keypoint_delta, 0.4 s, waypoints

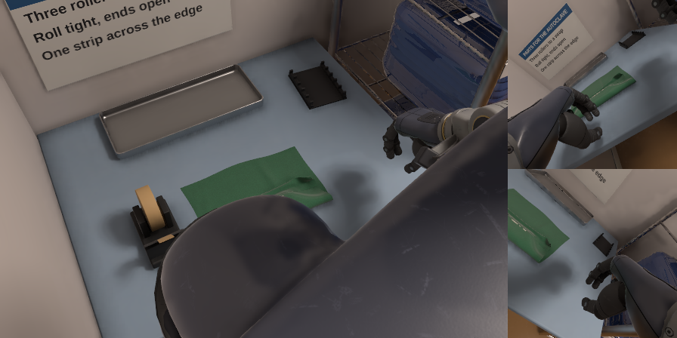R 243 705 579, -4 100 8, -51 -9 85, 24, tips 15 28 125, 24 66 125, 6 66 125, -10 40 66, -21 39 59. L 50 751 430, -14 94 30, 41 33 -85, 18, tips 15 -31 125, 24 -64 126, 6 -63 125, -10 -40 66, -21 -39 60. Base. Camera 1643, -3 78 62, 100 3 0

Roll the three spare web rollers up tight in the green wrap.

R500500500497500504502500496t500500500i500500500m500500500r500500500l500500500 L500499500501502496498499504t528486497i502474501m500487504r500501507l500500500 B500500500
